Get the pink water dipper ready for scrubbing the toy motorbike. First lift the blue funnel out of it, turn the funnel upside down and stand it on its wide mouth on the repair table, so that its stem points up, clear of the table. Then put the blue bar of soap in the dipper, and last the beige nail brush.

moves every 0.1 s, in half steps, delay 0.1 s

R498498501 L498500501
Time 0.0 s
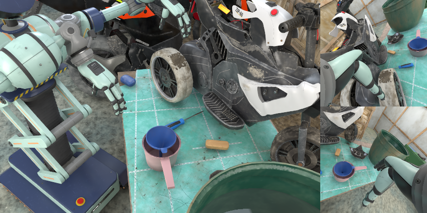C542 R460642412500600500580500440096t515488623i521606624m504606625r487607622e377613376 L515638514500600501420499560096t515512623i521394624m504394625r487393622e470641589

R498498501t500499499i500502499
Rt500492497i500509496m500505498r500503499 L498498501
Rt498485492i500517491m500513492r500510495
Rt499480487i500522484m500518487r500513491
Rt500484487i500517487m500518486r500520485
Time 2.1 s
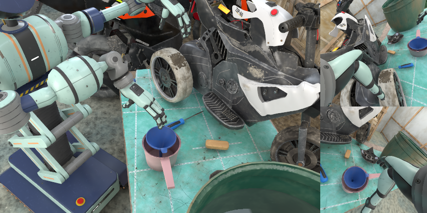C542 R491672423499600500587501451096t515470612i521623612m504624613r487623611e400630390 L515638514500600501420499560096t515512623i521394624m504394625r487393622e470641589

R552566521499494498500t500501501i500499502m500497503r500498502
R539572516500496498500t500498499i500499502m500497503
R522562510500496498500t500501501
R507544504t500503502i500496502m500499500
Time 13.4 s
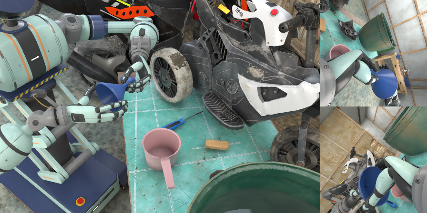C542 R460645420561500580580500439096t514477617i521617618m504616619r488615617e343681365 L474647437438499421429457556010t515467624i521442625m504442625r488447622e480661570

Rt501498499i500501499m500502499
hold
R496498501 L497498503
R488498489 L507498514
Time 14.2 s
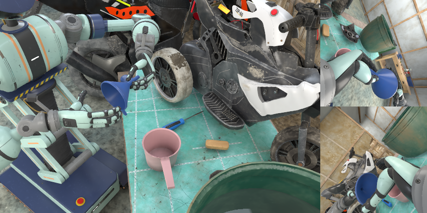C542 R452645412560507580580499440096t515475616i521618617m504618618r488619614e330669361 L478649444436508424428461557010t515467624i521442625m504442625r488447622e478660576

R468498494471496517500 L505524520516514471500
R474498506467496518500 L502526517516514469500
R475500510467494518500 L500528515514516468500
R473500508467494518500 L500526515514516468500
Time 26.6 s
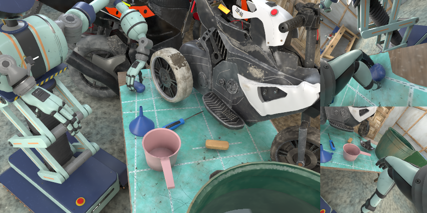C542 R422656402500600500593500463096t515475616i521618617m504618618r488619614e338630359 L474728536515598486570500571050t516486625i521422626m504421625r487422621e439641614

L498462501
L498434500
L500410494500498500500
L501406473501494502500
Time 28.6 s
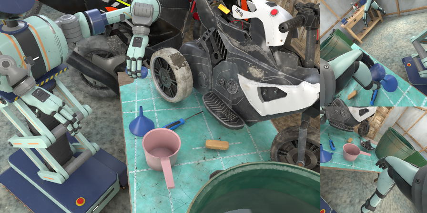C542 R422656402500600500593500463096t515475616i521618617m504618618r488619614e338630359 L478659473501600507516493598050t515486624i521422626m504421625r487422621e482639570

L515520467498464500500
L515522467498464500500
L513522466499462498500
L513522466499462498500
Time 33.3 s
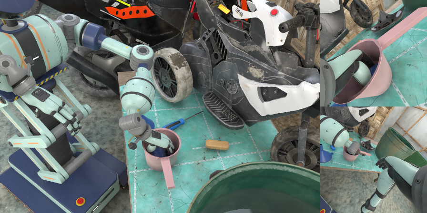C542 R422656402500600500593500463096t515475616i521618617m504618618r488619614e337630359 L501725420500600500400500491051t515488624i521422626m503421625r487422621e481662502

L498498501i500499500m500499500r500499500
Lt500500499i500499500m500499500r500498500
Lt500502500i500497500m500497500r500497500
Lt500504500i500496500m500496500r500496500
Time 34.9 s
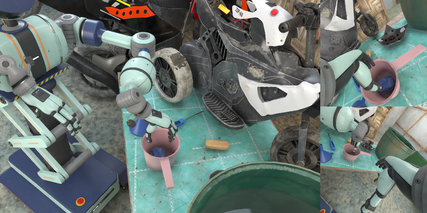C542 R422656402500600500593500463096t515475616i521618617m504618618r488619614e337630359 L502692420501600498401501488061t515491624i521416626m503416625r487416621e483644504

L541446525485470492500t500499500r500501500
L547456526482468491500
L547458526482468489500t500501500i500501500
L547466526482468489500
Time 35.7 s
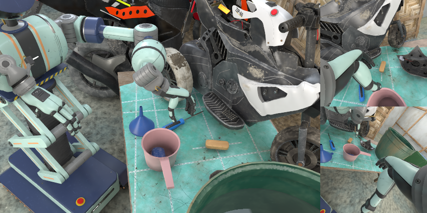C542 R422656402500600500593500463096t515475616i521618617m504618618r488619614e337629359 L524676430520595476417503444057t515489624i521417626m504417625r487416621e486642512

L545560526482468491500m500501500e499542496
L545572528482468491500
L545582528482468491500t500499500i500501500r500501500
L545582526482468489500
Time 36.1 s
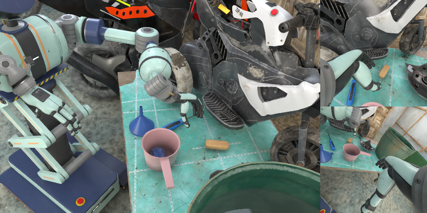C542 R422656402500600500593500463096t515475616i521618617m504618618r488619614e338630359 L535691435533589470434499425056t515489624i521418626m504418625r487417621e486652514

L545582528482470489500
L539582524487478493500
L536578521493486496500e485540476
L525560517
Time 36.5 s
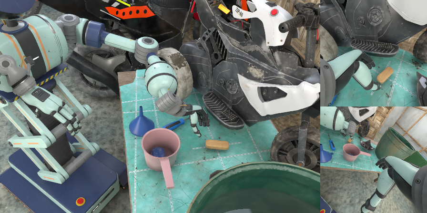C542 R422656402500600500593500463096t515475616i521618617m504618618r488619614e338630359 L546709440545584468450494414055t515488624i521419626m504418625r487418622e485662513

L514538512
L504518507498500500500
hold
L498498501
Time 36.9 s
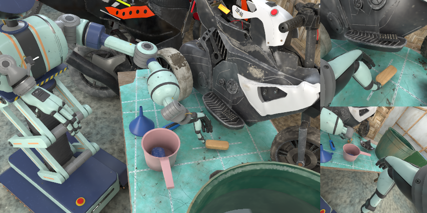C542 R422656402500600500593500463096t515475616i521618617m504618618r488619614e338630359 L549717441546583467451493413055t515488624i521419626m504418625r487418622e484665513

hold
L498500501
L507504498
L515510489
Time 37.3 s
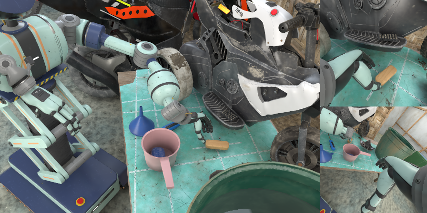C542 R422656402500600500593500463096t515475616i521618617m504618618r488619614e338630359 L550717441546583467451493413055t515488624i521419626m504418625r487418622e484665512

L525518482
L532524479
L527520484
L517512492500500498500
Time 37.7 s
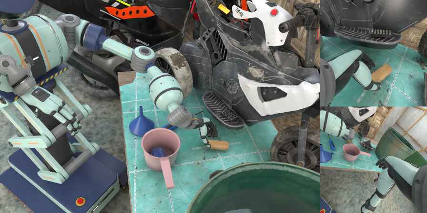C542 R422656402500600500593500463096t515475616i521618617m504618618r488619614e338630359 L556722437545583467451492413055t515488624i521419626m504418625r487418621e480667502

L507504498
hold
hold
Lt500498500i500502500m500502500r500502500
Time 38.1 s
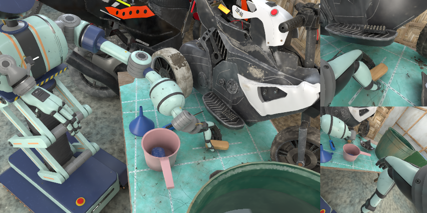C542 R422656402500600500593500463096t515475616i521618617m504618618r488619614e338630359 L558724435546583468451493413054t515488624i521419626m504418625r487418622e478667499

Lt500495500i500505500m500505500r500505500
Lr500505500
Lt500496500i500505500m500505500r500505500
Lt500496500i500506500m500505500r500505500
Li500506500m500505500r500505500
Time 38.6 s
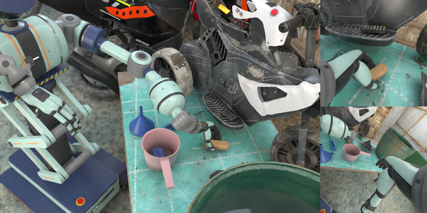C542 R422656402500600500593500463096t515475616i521618617m504618618r488619614e338630359 L558724435546583468451493413044t515483624i521424626m504424625r487424622e478667499

Lt500496500i500506500m500505500r500505500
Lt500501500i500501500m500505500r500505500
Lm500505500r500505500
Lm500505500r500505500
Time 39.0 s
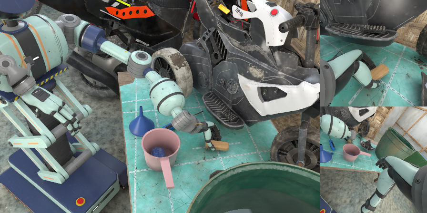C542 R422656402500600500593500463096t515475616i521618617m504618618r488619614e338630359 L559724435546583468451493413038t515482624i521428626m504430625r487430622e478667499

Lm500505500r500505500
Lm500502500r500505500
Lt500492499i500506499m500501499r500503500
Lt501486498i500509498m500502499r500501500
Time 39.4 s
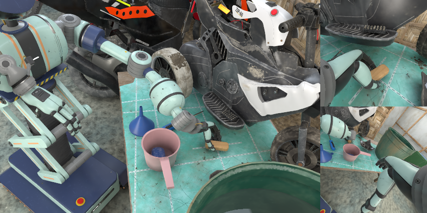C542 R422656402500600500593500463096t515475616i521618617m504618618r488619614e338630359 L559724435546583468451493413038t515484624i521428626m504434626r487437622e478667499

hold
Lt501488498i500508498m500505498r500501500
Lt501488498
hold
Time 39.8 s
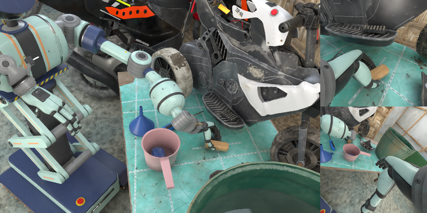C542 R422656402500600500593500463096t515475616i521618617m504618618r488619614e338630359 L558724435546583468451493413034t515481624i521430625m504433625r487437622e478667499

Lt501487498
L492494506t502487498
L483486510t502486498i499508499
L471476515
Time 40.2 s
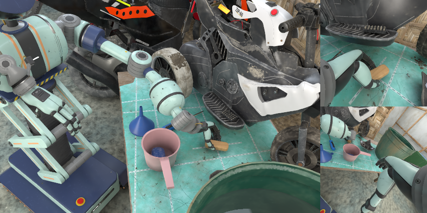C542 R422656402500600500593500463096t515475616i521618617m504618618r488619614e338630359 L557723436546583468451493413033t515480624i521430625m504434625r487438622e479667501

L458458520i499509498e515484531
L446438517500502502500t501485497i500511497m500506498
L449422499501508502500
L459416475504516501500t502484497
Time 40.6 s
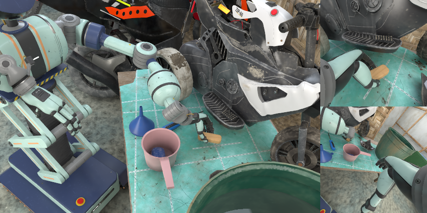C542 R422656403500600500593500463096t515475616i521618617m504618618r488619614e338630359 L548711438545583466448493415033t515480624i521431626m504434625r487438622e485662512

L470424462508524502500
L476436457510532502500
L473446458509534504500
L468452463511534505500e495472480
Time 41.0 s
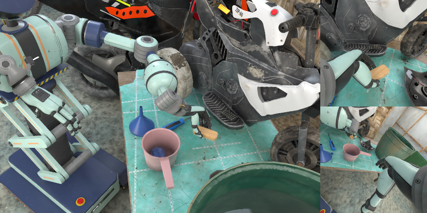C542 R422656402500600500593500463096t515475616i521618617m504618618r488619614e338630359 L542696429535586463431497428033t515480624i521431626m504434625r487438622e485655510

L458458471513534505500
L448464477515534506500
L440474485515534506500
L434480492517532506500
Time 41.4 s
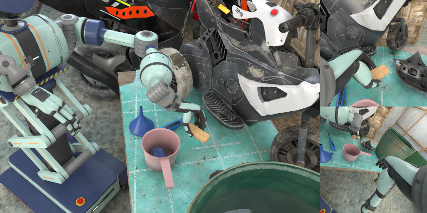C542 R422656402500600500593500463096t515475616i521618617m504618618r488619614e338630359 L530689423522591466414501448033t515480624i521431626m504434625r487438622e486649511

L431482495519530507500
L427484494518532509500e499484489
L427484494516532508500
L427484494516530508500
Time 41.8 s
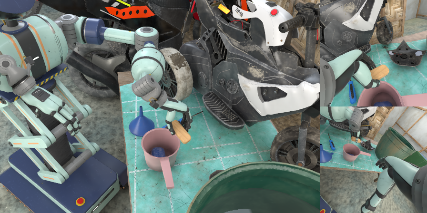C542 R422656402500600500593500463096t515475616i521618617m504618618r488619614e338630359 L515686422510596475404503471033t515480624i521431626m504434625r487438622e486645512

L430486493518530509500
L434492494517528506500
L453508497511518505500
L478522499505508503500
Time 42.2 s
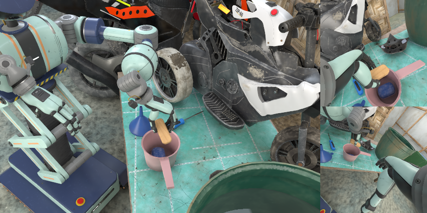C542 R421656402500600500593500463096t515475616i521618617m504618618r488619614e338630359 L501686421502599485401500490033t515480624i521431626m504434625r487438622e485644510

L492518500
hold
L499498504500500500500
hold
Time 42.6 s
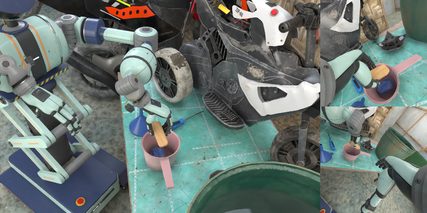C542 R422656402500600500593500463096t515475616i521618617m504618618r488619614e338630359 L500688421501599486400500491033t515480624i521431626m504434625r487438622e485645510

L498500501
L494514500
L491534502
L493558502e496532491
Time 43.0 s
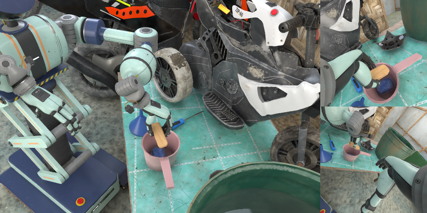C542 R422656402500600500593500463096t515475616i521618617m504618618r488619614e338630359 L500692421501599486400500491033t515480624i521431626m504434625r487438622e485647509

L495572503e496538493
L497568503e495536488
L498556501
L498534501
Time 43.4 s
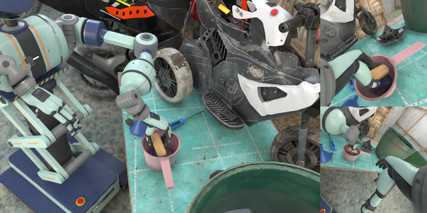C542 R422656402500600500593500463096t515475616i521618617m504618618r488619614e338630359 L500707421501599486400500491033t515480624i521431626m504434625r487438622e485654509

L497524503t502488498i499508498m500504499
L497512503t501496500i500503500m500501500
L498502501t500501500i500499500m500499500
Lr500499500
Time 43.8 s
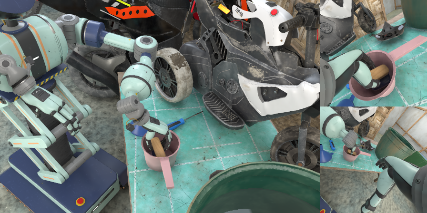C542 R422656402500600500593500463096t515475616i521618617m504618618r488619614e338630359 L500710421501599486400500491035t515481625i521430626m504433626r487438622e485656509

Li500499500m500499500r500498500
Lt500501500i500499500m500499500r500498500
Lt500503500i500497500m500497500r500497500
Lt500504500i500495500m500493500r500494500
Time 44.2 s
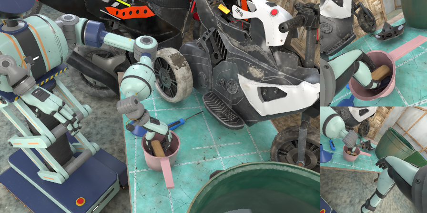C542 R422656402500600500593500463096t515475616i521618617m504618618r488619614e338630359 L500710421501599486400500491038t515483624i521428626m504431625r487436622e485656509

Lt500501500m500493500r500491500
Lt500499500r500490500
L498496501t500498500
L498482501
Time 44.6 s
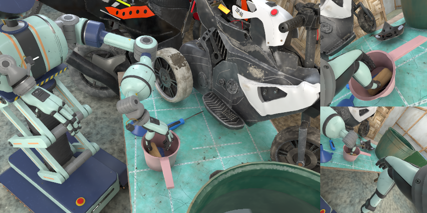C542 R422656402500600500593500463096t515475616i521618617m504618618r488619614e338630359 L500710421501599486400500491044t515483624i521424626m504424625r487425622e485655509

L498464501t500499500
L500436502
L501412504e501460496
L502402517e503452503
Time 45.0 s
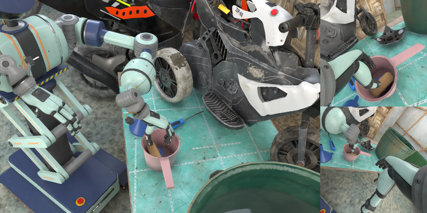C542 R422656402500600500593500463096t515475616i521618617m504618618r488619614e338630359 L500698421501599486400500491043t515482624i521424626m504424625r487424622e485649510

L506402534
L511412556
L513420571
L514426574
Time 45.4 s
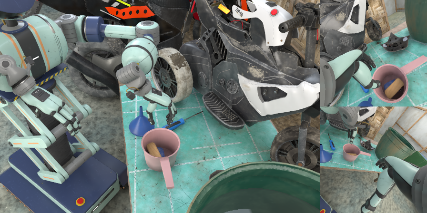C542 R422656402500600500593500463096t515475616i521618617m504618618r488619614e337630359 L502678432501599486400500491043t515482624i521424626m504424625r487424622e488640521

L514430569
L509446554e501478537
L505464536
L502482517
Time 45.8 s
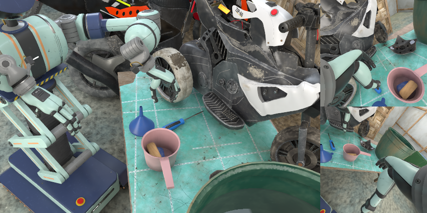C542 R422656402500600500593500463096t515475616i521618617m504618618r488619614e338630359 L505666444501599486400500491043t515482624i521424626m504424625r487424622e488635532

hold
hold
hold
L498498501
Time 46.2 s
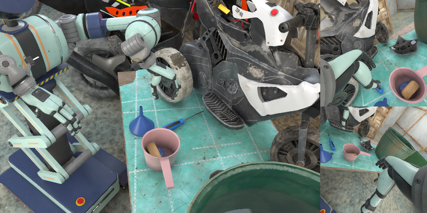C542 R422656402500600500593500463096t515475616i521618617m504618618r488619614e338630359 L505666445501599486400500491043t515482624i521424626m504424625r487424622e488634532

hold
hold
hold
hold
